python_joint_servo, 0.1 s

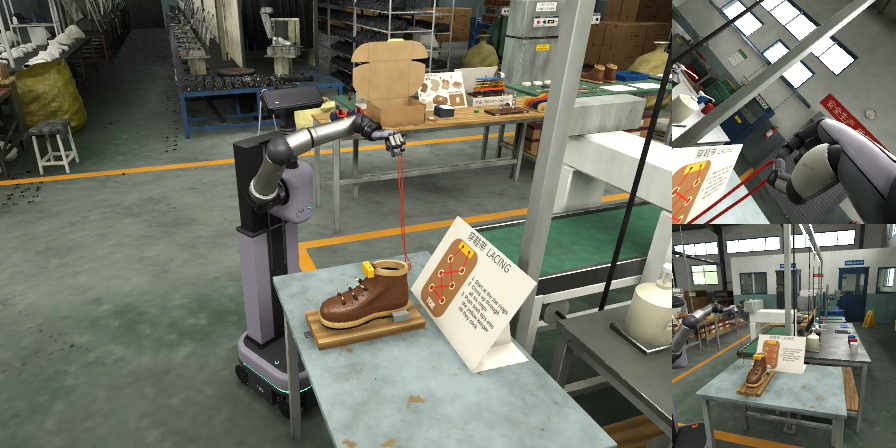R joints 144 15 80 89 -116 -83 82, 534 46 458, 65 -10 -75, 74 -12 66, 0, tips 15 32 91, 16 42 92, 6 37 54, -9 36 48. Torso joints 676. Base. Camera 1423 -1220 968, -61 66 -44, 74 68 -1
arm.servo_j([2.507, 0.262, 1.394, 1.549, -2.027, -1.443, 1.424])
arm.gripper.move(0.000)
arm.move_thumb(0.015, 0.032, 0.091)
arm.move_index(0.016, 0.042, 0.092)
arm.move_middle(0.006, 0.037, 0.054)
arm.move_ring(-0.009, 0.036, 0.048)
torso.move(0.676)
base.move(0.000, 0.000, 0.000)

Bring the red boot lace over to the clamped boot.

arm.servo_j([2.510, 0.396, 1.376, 1.711, -1.994, -1.468, 1.453])
arm.move_thumb(0.015, 0.037, 0.089)
arm.move_index(0.017, 0.037, 0.088)
arm.move_ring(-0.009, 0.035, 0.049)
